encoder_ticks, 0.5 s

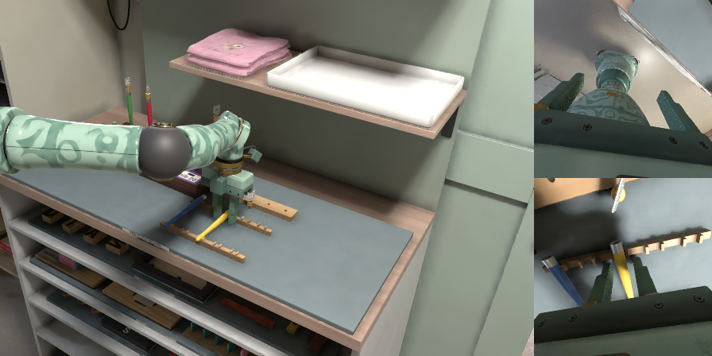R joints 63 88 -74 81 120 -91 -137, 353 -612 894, -8 3 -100, -41 -91 0, 30. L joints 132 13 -87 100 164 -116 128, 349 -2 1213, 0 0 -100, 0 -100 0, 110. Torso joints 325. Base. Camera -634 -789 1609, 85 7 -52, 11 -99 5
2770,3055,1202,2973,3417,1011,491,30,3551,2198,1062,3186,3912,730,3504,110,325,0,0,2048

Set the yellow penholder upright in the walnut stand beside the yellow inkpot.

2770,3054,1202,2974,3416,1012,492,0,3551,2198,1062,3187,3912,730,3504,110,325,0,0,2048
